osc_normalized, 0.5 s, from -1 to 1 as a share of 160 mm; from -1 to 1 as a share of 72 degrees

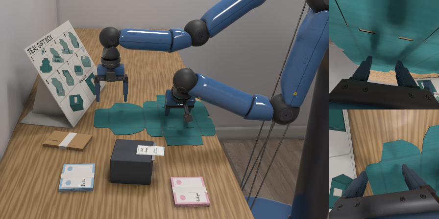R 678 -87 853, -1 0 -100, -100 1 1, 88. L 451 5 837, -1 -64 -77, 100 -1 0, 60. Base. Camera 667 1430 1492, -11 -90 -41, -99 10 4

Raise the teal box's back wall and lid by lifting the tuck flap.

[0.000, 0.000, 0.000, 0.000, 0.000, 0.000, -0.87, 0.002, -0.003, -0.108, 0.000, 0.000, 0.000, -0.28, 0.000, 0.000, 0.000]
